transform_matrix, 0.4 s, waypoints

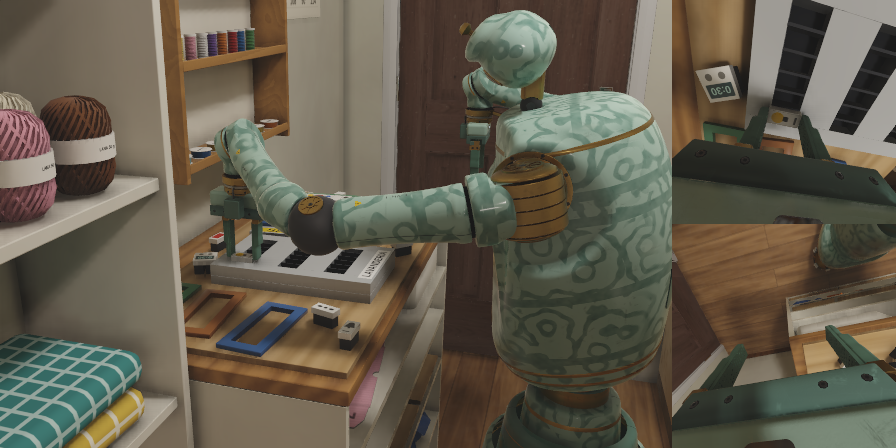R 259 -503 118, -1 0 -100, -1 100 0, 110. L 624 106 71, 1 1 -100, -100 0 -1, 43. Base. Camera 74 1246 532, 29 -91 -31, -95 -30 0
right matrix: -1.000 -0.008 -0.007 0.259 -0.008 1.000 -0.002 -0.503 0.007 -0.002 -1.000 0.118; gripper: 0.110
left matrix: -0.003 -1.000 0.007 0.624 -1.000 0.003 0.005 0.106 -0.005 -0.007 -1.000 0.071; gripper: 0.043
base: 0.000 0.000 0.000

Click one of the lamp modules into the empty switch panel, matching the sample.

right matrix: -1.000 -0.008 -0.008 0.260 -0.008 1.000 -0.002 -0.503 0.008 -0.002 -1.000 0.118
left matrix: -0.003 -1.000 -0.003 0.624 -1.000 0.003 0.003 0.105 -0.003 0.003 -1.000 0.057; gripper: 0.033
